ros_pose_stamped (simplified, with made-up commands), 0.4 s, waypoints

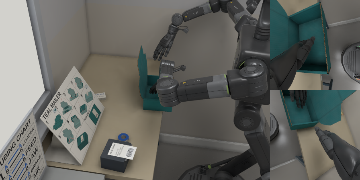R 439 -413 975, -17 -21 -96, 62 74 -27, 27, tips 55 104 75, 26 138 104, 4 154 102, -18 145 97, -39 119 90. L 386 -63 886, -25 33 -91, -56 72 41, 28, tips 55 -104 74, 27 -141 100, 4 -153 102, -18 -145 97, -40 -123 85. Base. Camera 172 1255 1901, 23 -78 -59, -96 -29 1
right_pose: {position: {x: 0.4391, y: -0.4131, z: 0.9754}, orientation: {x: -0.338, y: -0.931, z: 0.128, w: 0.044}}
right_gripper: {position: 0.0268}
right_thumb: {thumb_x: 0.0553, thumb_y: 0.1039, thumb_z: 0.0748}
right_index: {index_x: 0.0261, index_y: 0.1378, index_z: 0.1036}
right_middle: {middle_x: 0.0043, middle_y: 0.1535, middle_z: 0.1017}
right_ring: {ring_x: -0.0177, ring_y: 0.1450, ring_z: 0.0975}
right_little: {little_x: -0.0389, little_y: 0.1192, little_z: 0.0898}
left_pose: {position: {x: 0.3864, y: -0.0630, z: 0.8855}, orientation: {x: 0.316, y: -0.925, z: -0.199, w: 0.066}}
left_gripper: {position: 0.0281}
left_thumb: {thumb_x: 0.0552, thumb_y: -0.1043, thumb_z: 0.0741}
left_index: {index_x: 0.0268, index_y: -0.1414, index_z: 0.0998}
left_middle: {middle_x: 0.0042, middle_y: -0.1535, middle_z: 0.1016}
left_ring: {ring_x: -0.0179, ring_y: -0.1449, ring_z: 0.0971}
left_little: {little_x: -0.0400, little_y: -0.1226, little_z: 0.0849}
base: {forward: 0.0000, left: 0.0000, turn_left: 0.000}

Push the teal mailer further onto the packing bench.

right_pose: {position: {x: 0.5001, y: -0.4173, z: 0.9758}, orientation: {x: -0.315, y: -0.936, z: 0.147, w: 0.051}}
right_gripper: {position: 0.0287}
right_thumb: {thumb_x: 0.0554, thumb_y: 0.1042, thumb_z: 0.0750}
right_index: {index_x: 0.0272, index_y: 0.1437, index_z: 0.0967}
right_middle: {middle_x: 0.0041, middle_y: 0.1538, middle_z: 0.1021}
right_ring: {ring_x: -0.0177, ring_y: 0.1452, ring_z: 0.0973}
right_little: {little_x: -0.0396, little_y: 0.1218, little_z: 0.0863}
left_pose: {position: {x: 0.3766, y: -0.0627, z: 0.8576}, orientation: {x: 0.348, y: -0.910, z: -0.209, w: 0.081}}
left_thumb: {thumb_x: 0.0550, thumb_y: -0.1042, thumb_z: 0.0741}
left_index: {index_x: 0.0267, index_y: -0.1434, index_z: 0.0967}
left_middle: {middle_x: 0.0040, middle_y: -0.1539, middle_z: 0.1010}
left_ring: {ring_x: -0.0180, ring_y: -0.1445, ring_z: 0.0973}
base: {forward: 0.0000, left: 0.0001, turn_left: 0.000}
